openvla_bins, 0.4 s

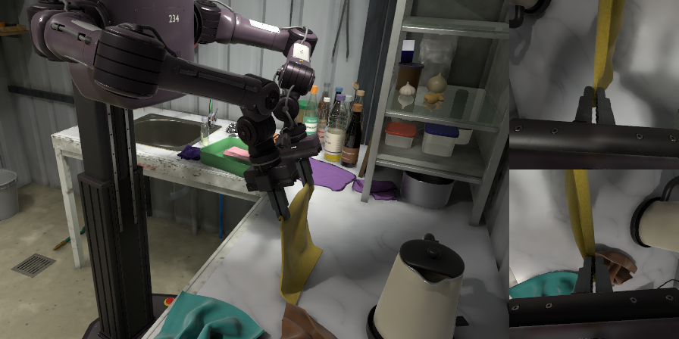R 65 102 893, 30 92 25, 86 -14 -49, 4. L 142 32 1055, 30 92 26, -86 15 48, 5. Camera 676, 5 -91 -42

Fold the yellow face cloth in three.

125 130 130 129 128 129 0 125 130 130 129 128 129 15
